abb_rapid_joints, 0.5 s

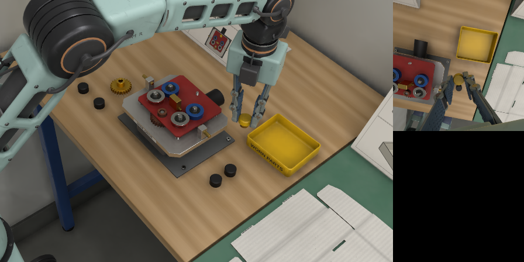R joints 16 33 18 76 -10 72 -32, 596 -46 140, 1 0 -100, 56 -83 0, 26. Torso joints 284. Base. Camera 56 -583 939, 40 52 -75, 83 -56 6
MoveAbsJ [16.3,33.3,18.0,75.6,-10.0,72.1,-32.5], vmax, fine, tool0;
g_MoveTo 26.1;
Set_torso [284.1];
Set_base [0.0,0.0,0.0];

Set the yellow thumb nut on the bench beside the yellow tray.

MoveAbsJ [15.3,37.8,13.1,80.5,-8.9,62.3,-7.5], vmax, fine, tool0;
g_MoveTo 16.4;
Set_base [-0.2,-0.2,0.0];
